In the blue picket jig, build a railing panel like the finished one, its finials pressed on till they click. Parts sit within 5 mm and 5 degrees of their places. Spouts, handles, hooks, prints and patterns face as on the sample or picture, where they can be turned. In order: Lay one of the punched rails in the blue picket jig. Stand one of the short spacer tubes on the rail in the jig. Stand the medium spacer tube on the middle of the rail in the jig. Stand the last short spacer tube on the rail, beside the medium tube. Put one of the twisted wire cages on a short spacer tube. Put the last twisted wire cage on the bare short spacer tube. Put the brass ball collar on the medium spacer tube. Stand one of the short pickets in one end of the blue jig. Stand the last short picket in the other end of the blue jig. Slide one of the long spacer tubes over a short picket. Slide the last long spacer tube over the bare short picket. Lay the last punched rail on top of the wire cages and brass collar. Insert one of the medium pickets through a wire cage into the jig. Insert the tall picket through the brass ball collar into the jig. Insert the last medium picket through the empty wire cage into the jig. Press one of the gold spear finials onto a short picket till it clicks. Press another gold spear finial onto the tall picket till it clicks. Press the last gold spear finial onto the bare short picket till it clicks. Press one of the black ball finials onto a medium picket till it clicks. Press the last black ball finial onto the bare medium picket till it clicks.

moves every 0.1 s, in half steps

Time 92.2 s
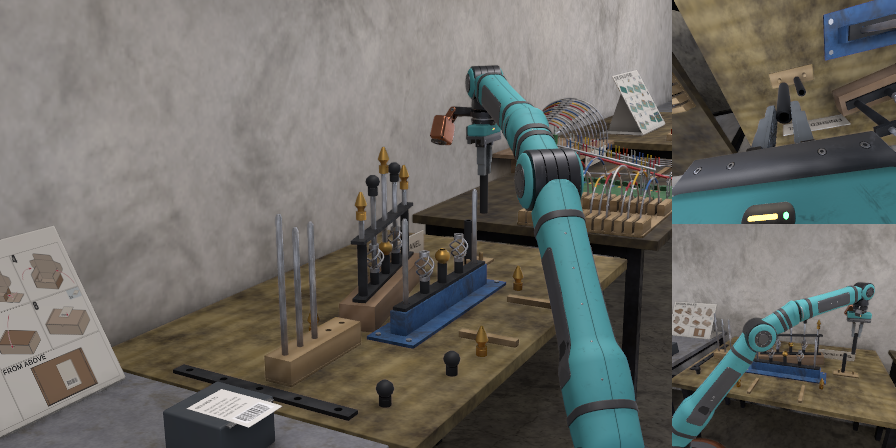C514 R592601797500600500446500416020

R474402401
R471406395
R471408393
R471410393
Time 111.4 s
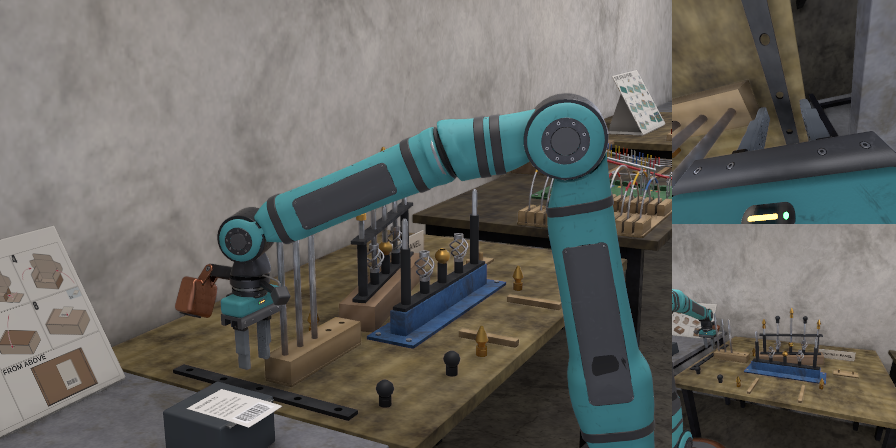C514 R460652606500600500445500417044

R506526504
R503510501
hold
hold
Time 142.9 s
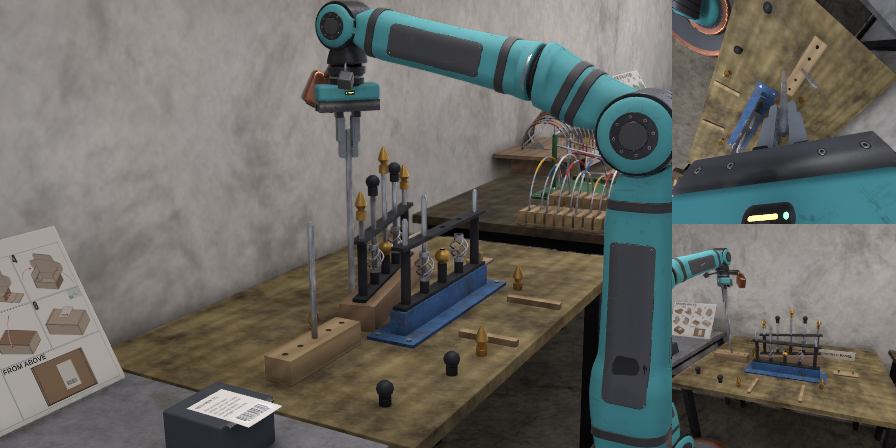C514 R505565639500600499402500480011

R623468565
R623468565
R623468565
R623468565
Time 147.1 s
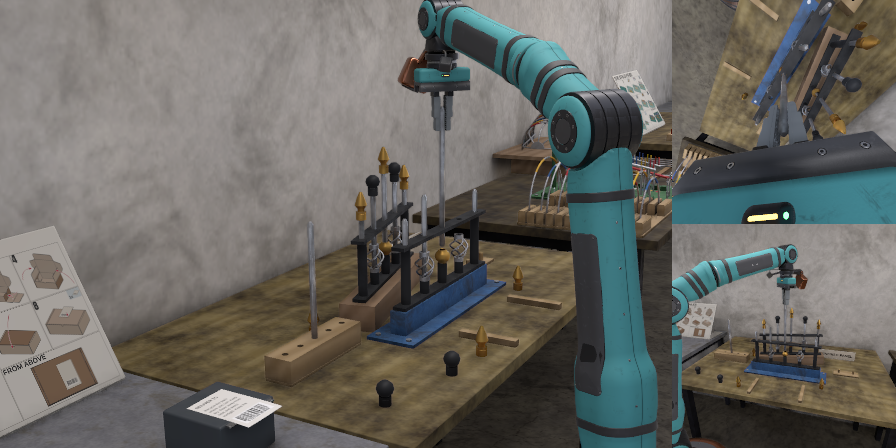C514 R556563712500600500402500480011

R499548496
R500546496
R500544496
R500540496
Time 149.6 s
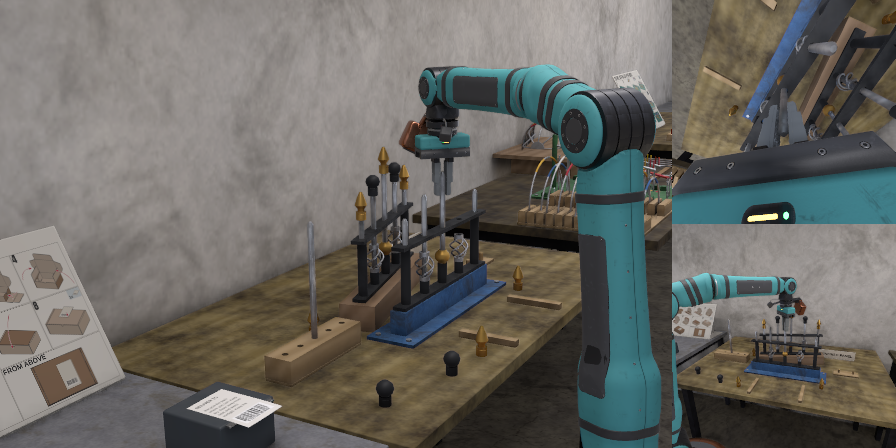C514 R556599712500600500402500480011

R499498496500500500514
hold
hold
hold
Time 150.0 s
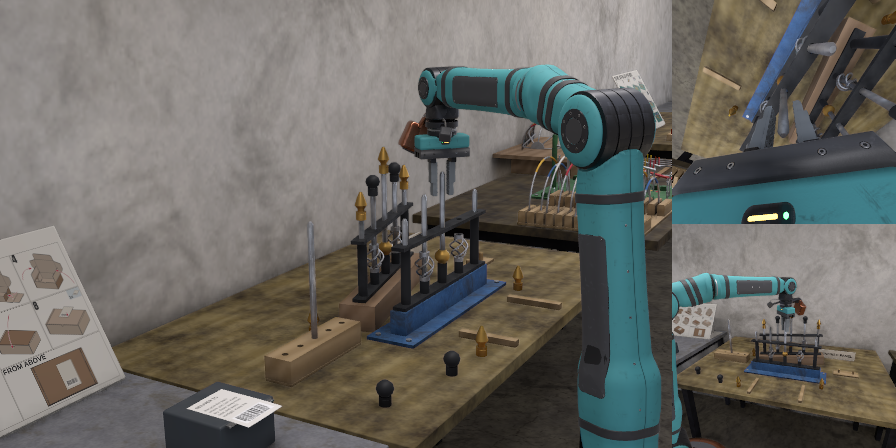C514 R556599712500600499402500480025

R501486497
R501464497
R501430497
R499398496
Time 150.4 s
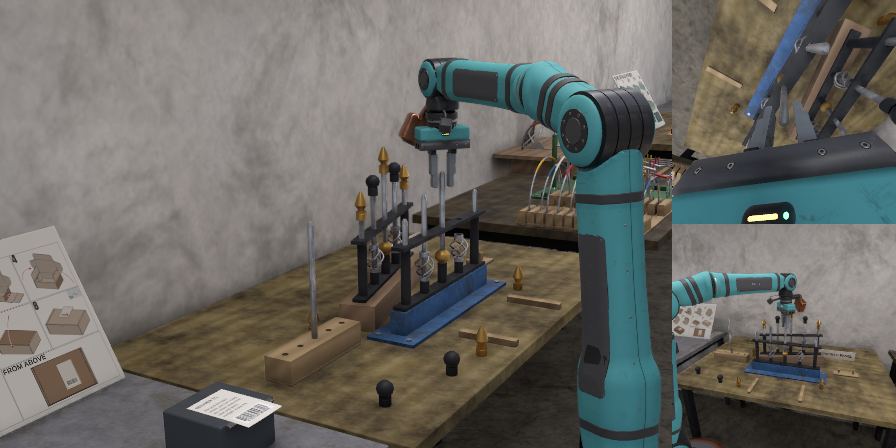C514 R556592712500600499402500480025

R490382487
R476378473
R454396449500500500505
R431428428
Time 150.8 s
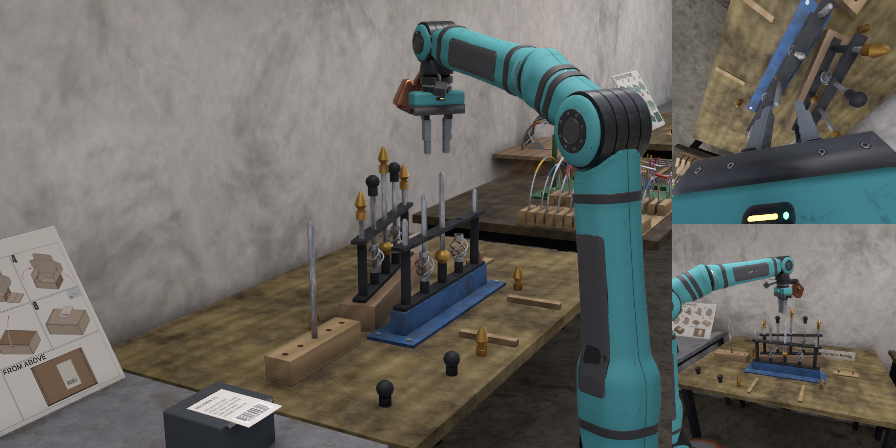C514 R552575708500600500402500480031

R413460412
R405482402
R402494399
R402498399500500500500
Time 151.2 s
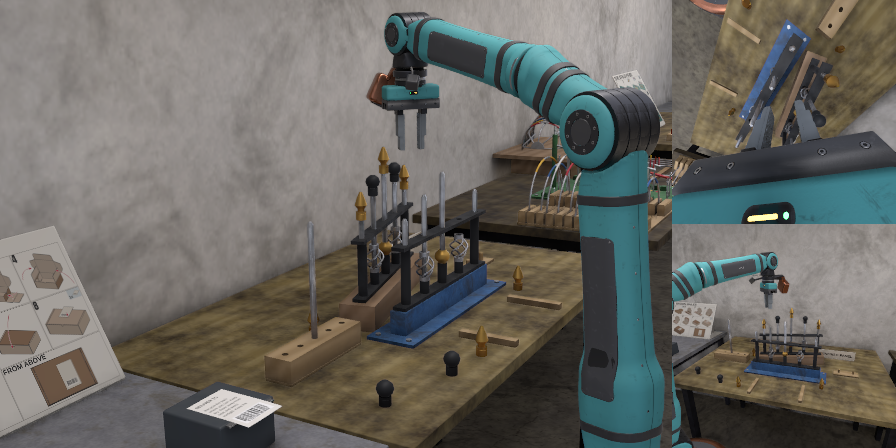C514 R535570691500600500402500480030

R402500399
R402500399
R402500399
R403502401
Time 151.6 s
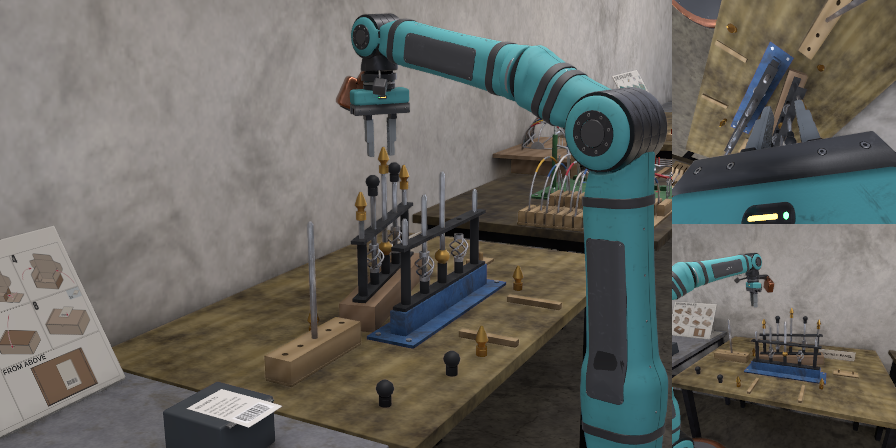C514 R521570677501600500402501480030

R405502400
R405502400
R404500398
R402500399
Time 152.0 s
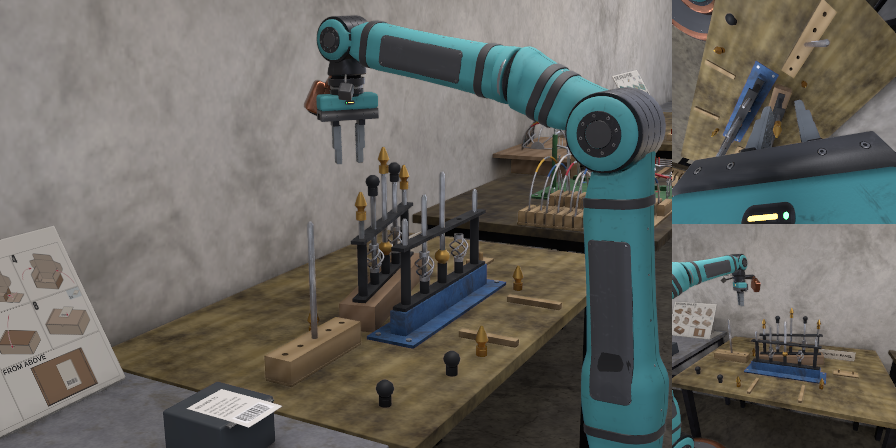C514 R505571660501600500402501480030

R403510403
R409530407
R424556422
R446582444
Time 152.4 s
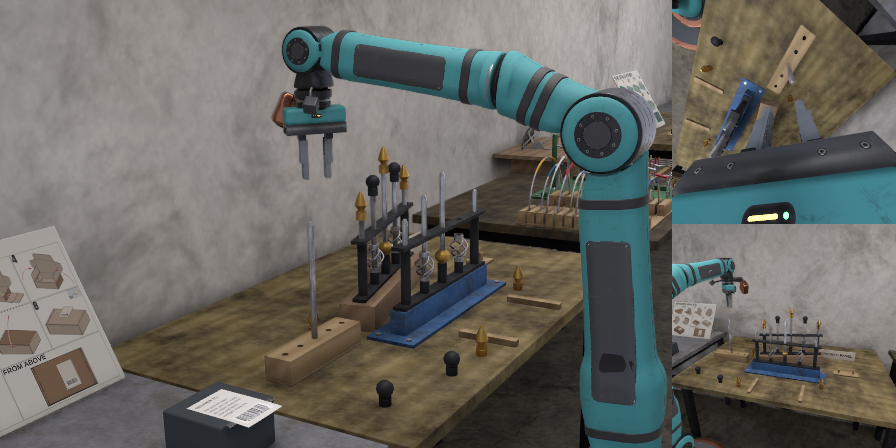C514 R488576643501600500402501480030

R470588469
R488578485
R498552494
R501528497
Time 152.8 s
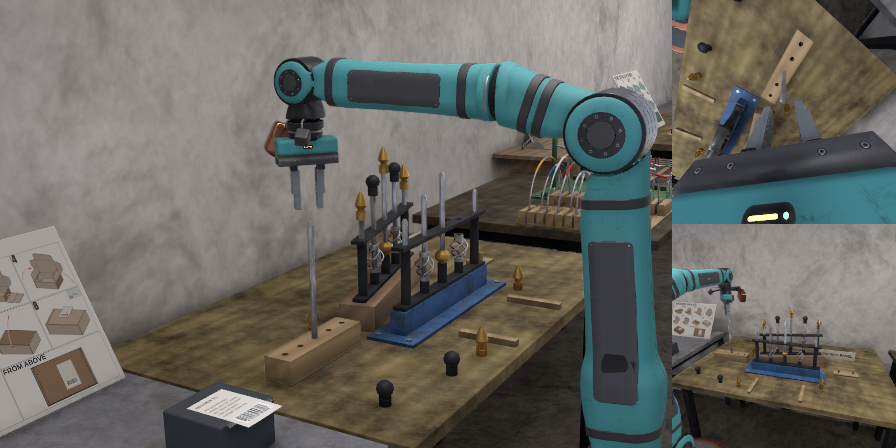C514 R485589641501600500402500480030

hold
hold
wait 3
R503498503
hold
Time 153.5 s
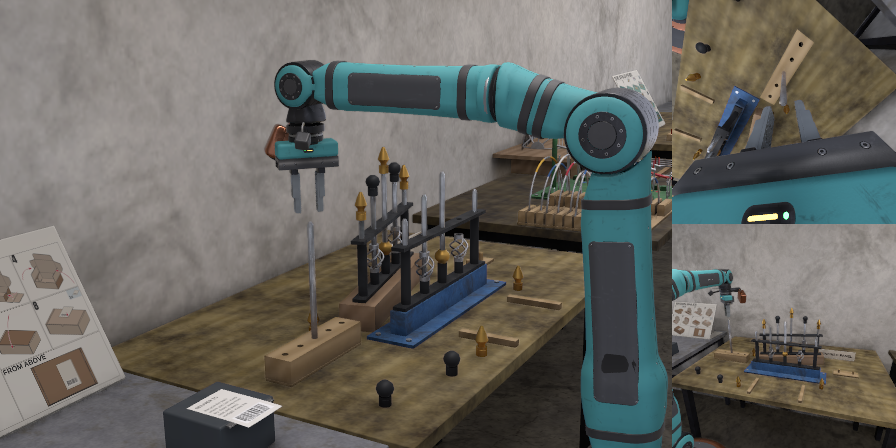C514 R485590641500600500402500480030

R505498502
hold
hold
hold
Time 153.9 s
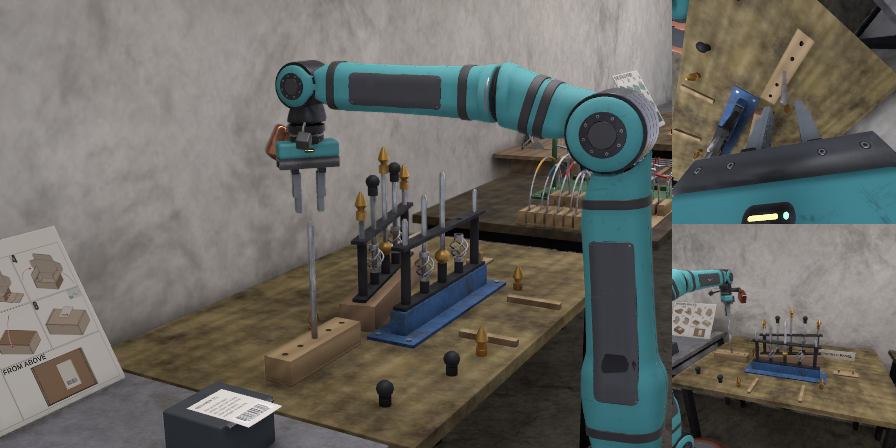C514 R486590641500600500402500480030

hold
R502516499
R504536499
R504556499
R504562499
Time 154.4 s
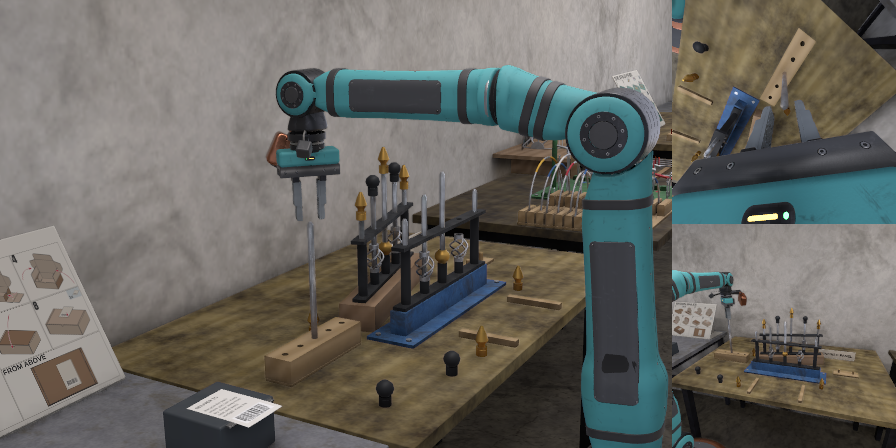C514 R486595641500600500402500480030

R502556499
R502544499
R502528499
R502514499
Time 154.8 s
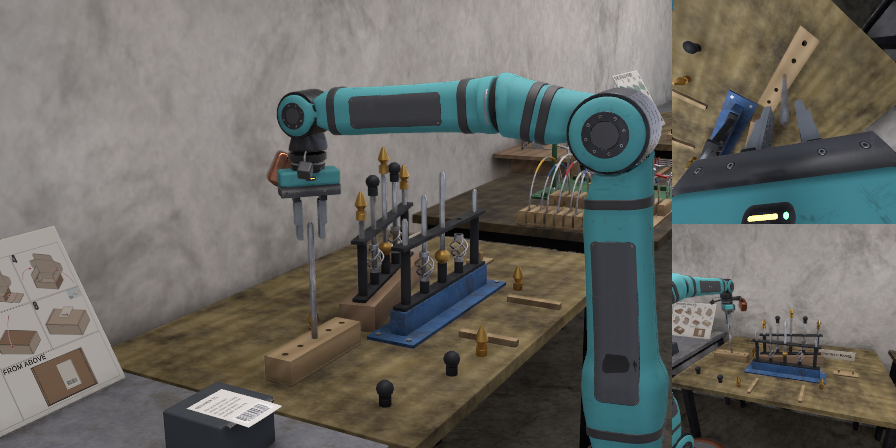C514 R486603641500600500402500480030

hold
hold
hold
R502498499500500500470
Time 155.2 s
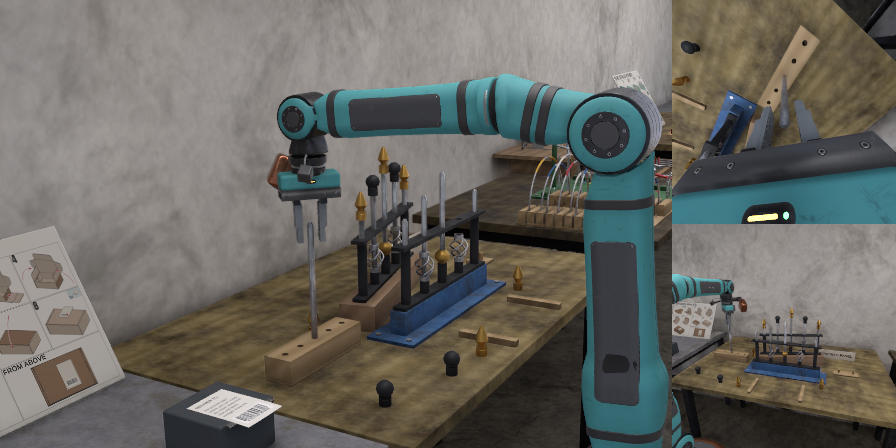C514 R486604641500600500402500480030

hold
hold
hold
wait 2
R502474499
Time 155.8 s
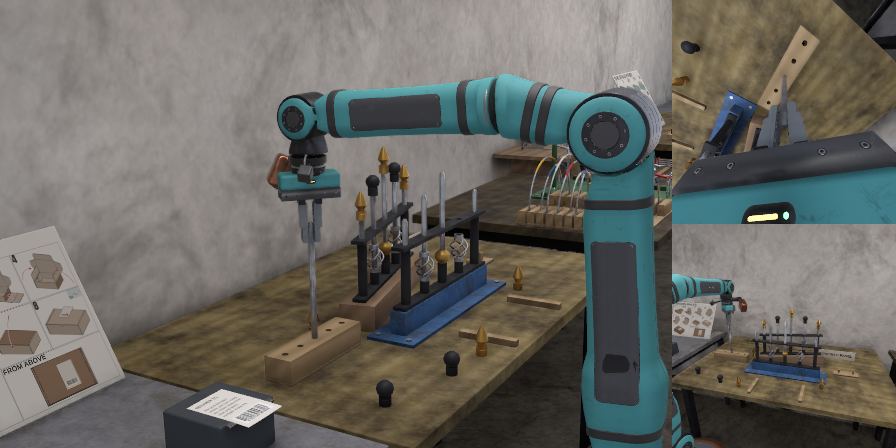C514 R486604641500600500402500480011

R502450499
R504424499
R506410500501498502500
R520396501501494502500
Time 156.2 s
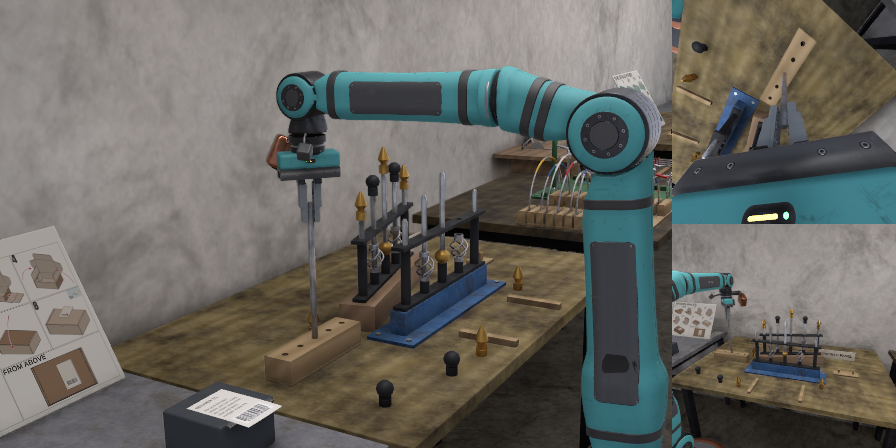C514 R486593641500600500402500479011

R539386502500490500500
R574396501500488500500
R604416502500486500500
R628442503500488500500
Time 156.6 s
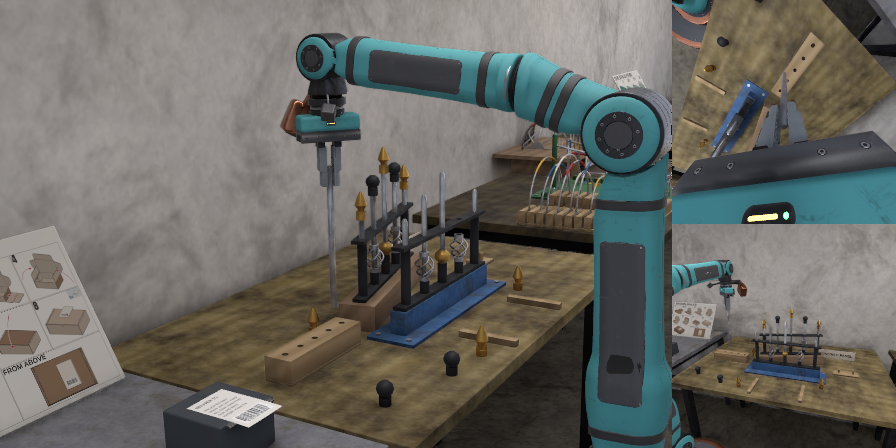C514 R496578641500600500404500473011

R640460505500488500500
R642470506500488500500
R644474505502488499500
R643474503502488499500
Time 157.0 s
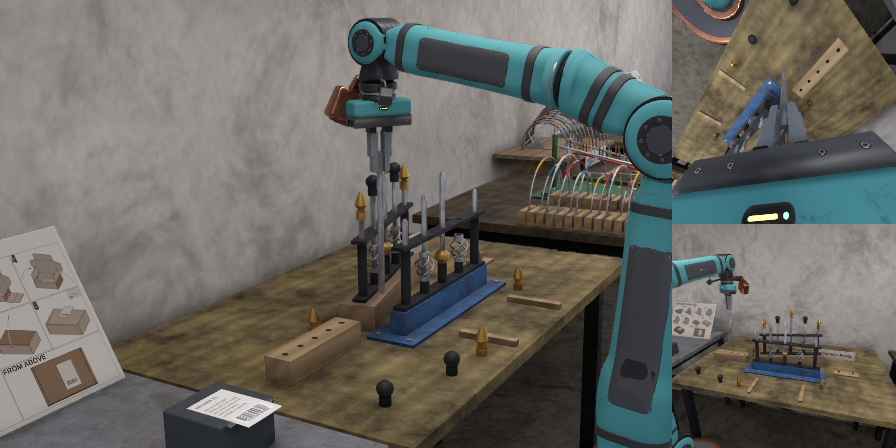C514 R522572643500600500406500466011

R643474503502488499500
R644474505500488500500
R644474512500488500500
R641472524500488500500
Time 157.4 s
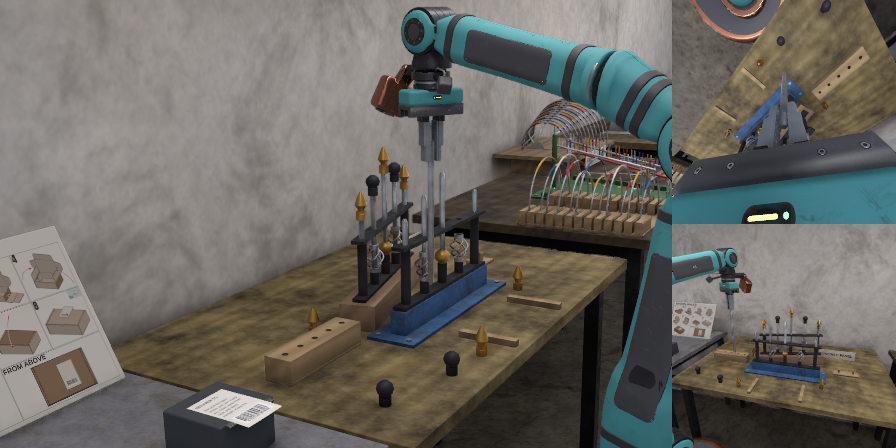C514 R546568644499600500409499459011

R633470542502486499500
R619468567502486499500
R600468589501486497500
R576468612499486498500
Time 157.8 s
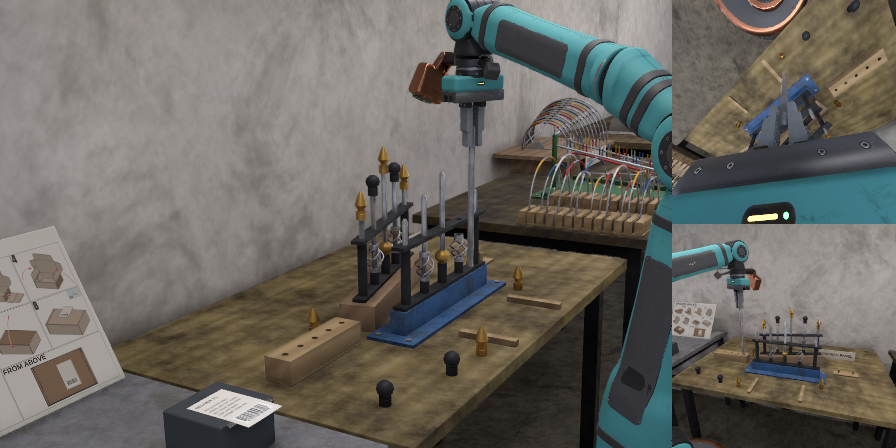C514 R565563655500600500412500452011

R551470628499486498500
R529472639500486500500
R512474644502486499500
R503474643502488499500
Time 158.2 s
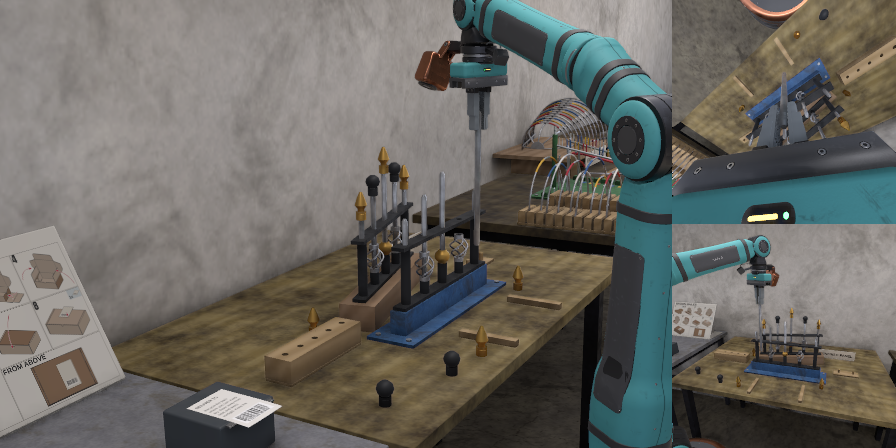C514 R569558678500600500417500445011

R498474643502488499500
R496474641500490500500
R496474641500488500500
R495476640500488500500
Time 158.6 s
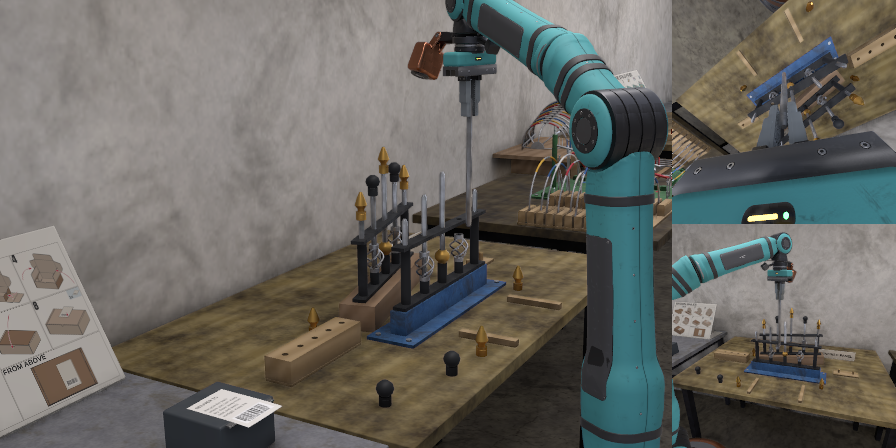C514 R569554699500600500420500440011

R496476637500488500500
R497476633500490500500
R497480624500490500500
R497498589502492499500
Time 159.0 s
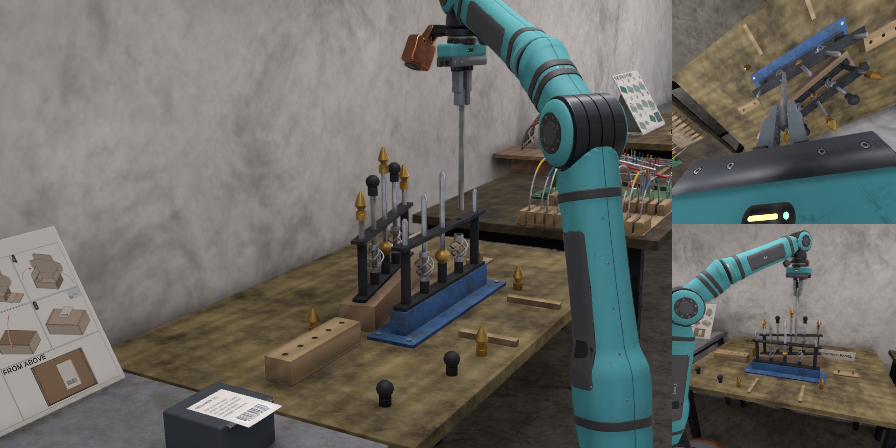C514 R568551725500600499424499434011

R499516552
R500520515
R500512500
hold
